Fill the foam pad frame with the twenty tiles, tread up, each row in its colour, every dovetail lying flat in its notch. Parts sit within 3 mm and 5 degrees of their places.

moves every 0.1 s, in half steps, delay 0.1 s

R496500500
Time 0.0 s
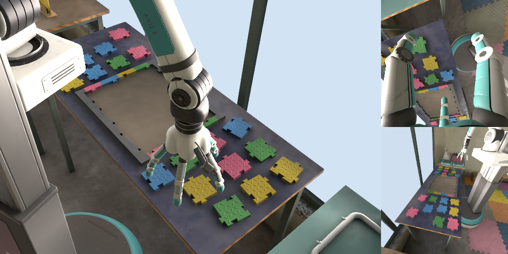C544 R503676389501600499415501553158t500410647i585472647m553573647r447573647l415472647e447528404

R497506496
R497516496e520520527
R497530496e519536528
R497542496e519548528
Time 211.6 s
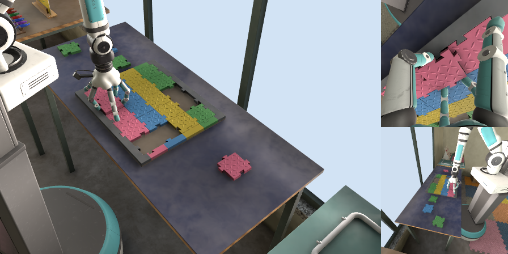C544 R432727510501600499577500564081t500451647i607466634m529540646r472539647l393465634e413563494

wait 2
Rt500501500i502499498r500500499l498499499
Rt500501500i501500500m500500501r500500501l499500500
Rt500499500m500501500r500501500
Rm501501500r499501500
Rt500498500i500500501r499501500
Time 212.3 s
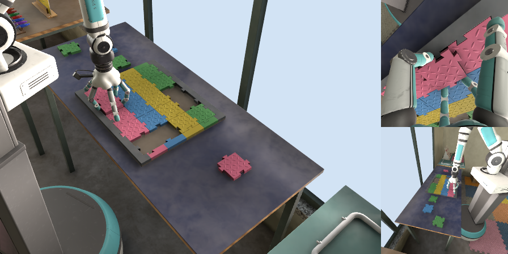C544 R432727510501600499577500564082t500451647i607466634m529540647r471539647l392465634e413563494

Rt500498500i498500502m501502500r499502500
R499494497t500495500i499500501m504505500r497504500
R498486499t500499500i502499498m502503500r499502500l498499498
R496478503502502501500t500497500m503504500r497504500l497499497
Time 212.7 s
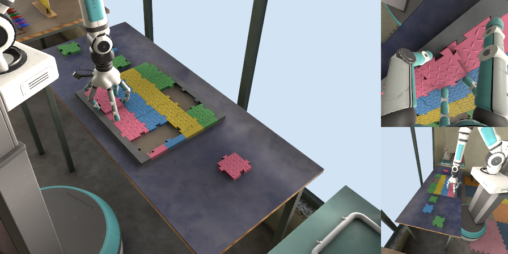C544 R433726510501600500577500564089t500447647i607466635m531543647r470542647l393465635e413562493

R491472509502506501500t500496500i504499496r497504500l496498496
R479472530502516501500l496499497
R463478555502528501500m501501500
R448488581502540501500l496499497
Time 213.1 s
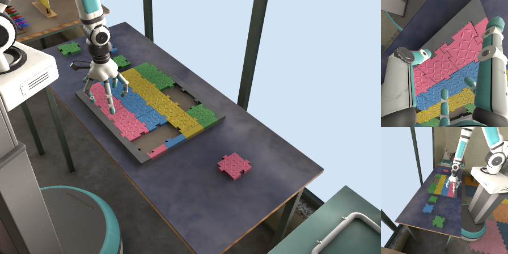C544 R429721515501600500582499557097t500443647i607466634m533546647r467546647l391465633e406558492

R436496595502550501500l497499497
R431498604502556501500
R429500607502558501500l497499497
R429500607502556501500
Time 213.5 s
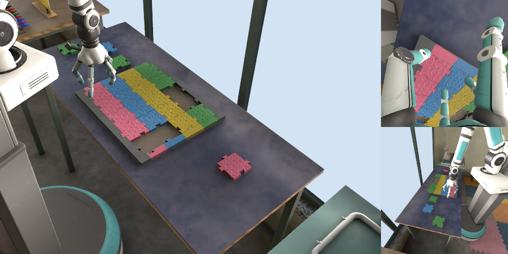C544 R416719537501600500597499524098t500443647i607466635m533546647r467546647l390464632e395557502

R428500606502556501500
R429498607502558501500
R429500607501558503500
R429500607502556501500
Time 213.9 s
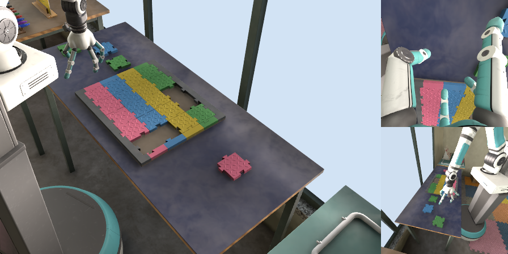C544 R401719560501600499598499482098t500443647i607466635m533546647r467546647l388464630e384560513

R429502607502556501500
R429506607502556501500
R431510604502556501500
R434514599502554501500
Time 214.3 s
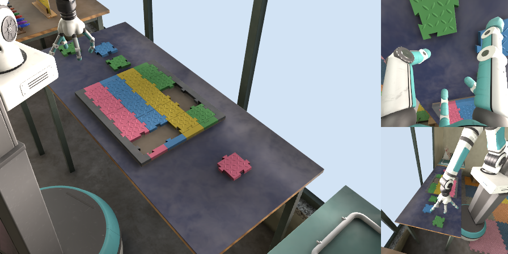C544 R386720584501600499583499444098t500443647i607466635m533546647r467546647l388464630e375566523

R441516591502550501500
R455518569502538501500
R469516544502526501500
R484512521503514499500
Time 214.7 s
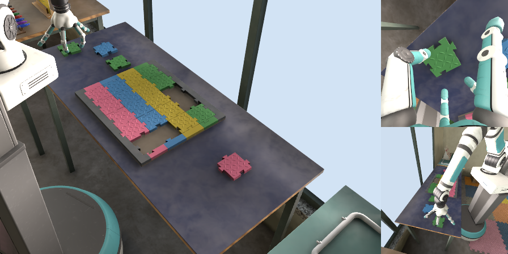C544 R375723602500600499561499421098t500443647i607466635m533546647r467546647l388464630e369576532

R493508508
R499506502
R499506497502500501500
R500504496
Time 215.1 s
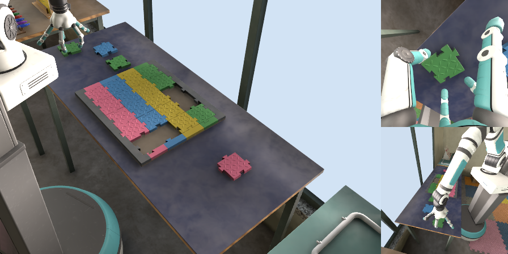C544 R373725604500600500558500418098t500443647i607466635m533546647r467546647l388464630e368579534

hold
hold
R500508496
R502516496
R502522496
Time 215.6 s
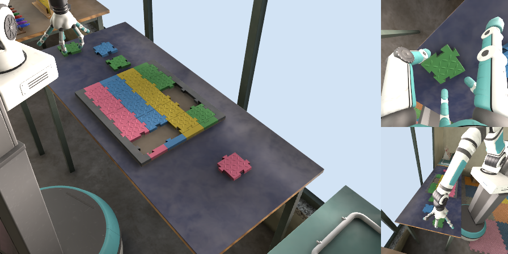C544 R374726604500600500557500418098t500443647i607466635m533546647r467546647l388464630e368579535

R501524498t500502500i506498494m499499500r501499500l499500499
R499520497t500505500m497496500r503496500
R500514496
Rt500505500i505498495m497496500r503496500l498499498
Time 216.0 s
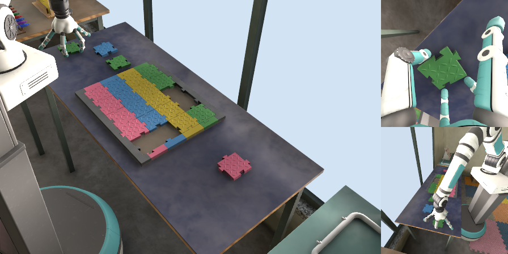C544 R374731604500600500557500418095t500445647i608465634m532545647r467545647l389464631e368582537

R499502497t500505500m497496500r503496500
R499500497t500503500i503498497m499498500r501498500l499499499
Ri502499498l501500501
Ri501500499l502501502
R499498497t500503499m498498499r501498499l503501502
R499490497i501500499l502501502
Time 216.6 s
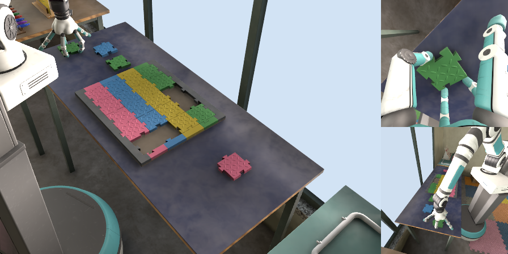C544 R374732604500600500557500418086t500449647i608465633m530542647r470542647l389464631e368583537

R500478496
R503462495t500502500i502499498m499498500l503501502
R509454491500498500500r501499500l501500501
R528454479500490500500
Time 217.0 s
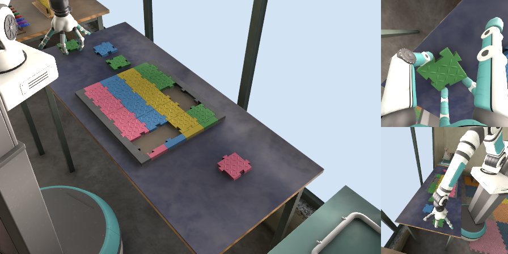C544 R374727604500600500558500418085t500450646i606466635m529541646r470541646l391465633e368580535

R551462462500482500500l502500501
R577478447500472500500m499498500l500500499
R598492433498464499500t500502500r501499500l500500499
R609498426498460499500l501501501
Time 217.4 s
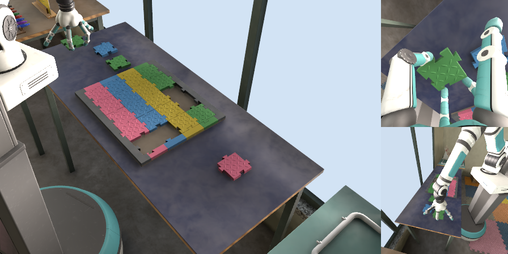C544 R384719597499600501568501426084t500450647i606466635m529541646r470541646l394465635e374572528

R610500424501460498500
R611500422501460498500
R611500422500460500500
R612500425498458499500
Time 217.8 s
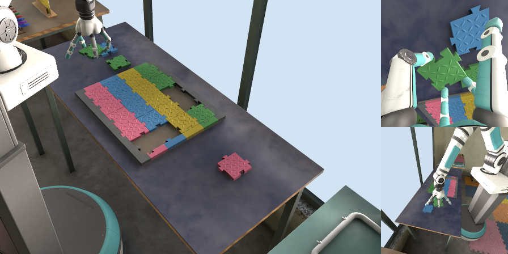C544 R408719581500600501586501449084t500450647i606466635m529541647r471541646l394466635e386568521

R612500425499458497500
R613498423501458498500
R613498423500458500500
R613500423498458499500t500502500m499497500r501498500
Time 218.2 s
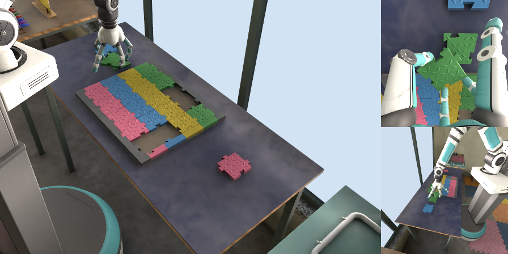C544 R432719565500600501597501478084t500450647i606466635m529541647r471540646l395466636e399566513

R610500424499458497500
R610500424501458498500
R613500423500460500500t500503499
R613500423498460499500
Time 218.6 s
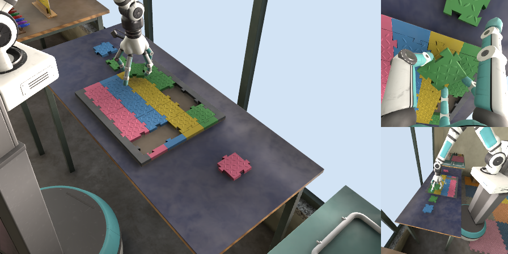C544 R453719551500600501600500505083t500450647i606466635m529540647r471540646l395466636e412567504

R610502424498458499500
R612506425501458498500
R610512424501458498500
R604518427498460499500
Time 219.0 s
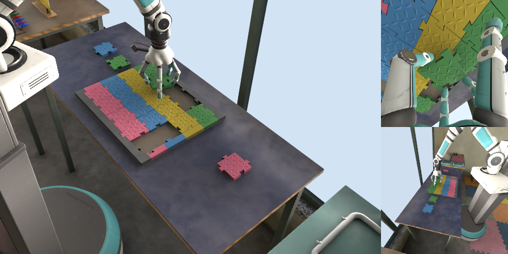C544 R481719533499600501593500537082t500451646i606466635m529540647r471540646l395466636e424572495

R595520436498464499500
R571520450501472498500
R547516464501482498500
R524512481499490497500
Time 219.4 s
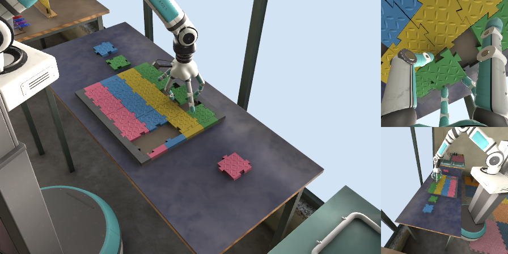C544 R501723519499600501580500560082t500451646i606466635m529540647r471540646l395466636e434581488

R508508493m498498500r502499500
R499508497500498500500
R496508498
R496506498
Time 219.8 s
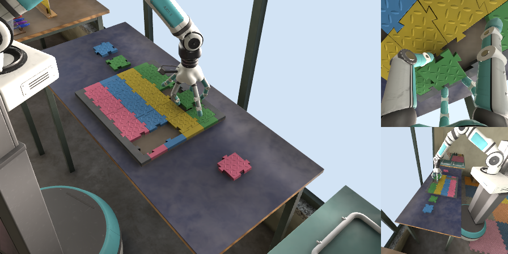C544 R505726517500600500577500564081t500451646i606466635m529540647r472539646l395466636e437584488

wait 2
Rt500502500r500499500
Rl499499499
Rr499499500
Rt500501500i504499497l498499498
Rm500499499r499500500
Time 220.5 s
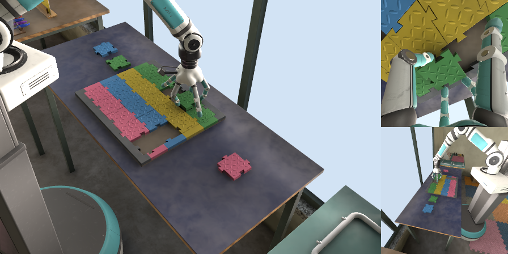C544 R505726517500600500577500564081t500452646i606466635m528540647r472539646l394466635e437584488

Ri504499496l498499498
R496502498503500499500l498499498
R496502500
R496504500503500499500t500502500i499500501m499498500r501499500l499500500
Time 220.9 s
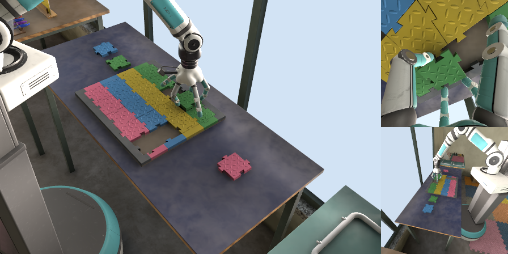C544 R505726517500600501577500564081t500451647i609465632m528540646r472539646l392465633e437584488

R496504498i498501502m499497500l501501501
R496504498i497501503l502501502
R496502498i497501502
R496502498m500498500r500499500
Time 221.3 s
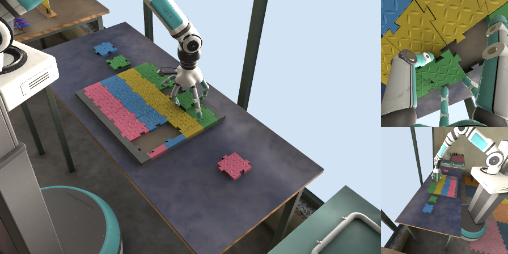C544 R504727517500600501577499564080t500451647i608465633m528539646r472539646l392465634e437585488

Ri500499500m500499500
Rt500501500i502499499l499500499
Ri502499498
Ri501500499r499500500l498499498
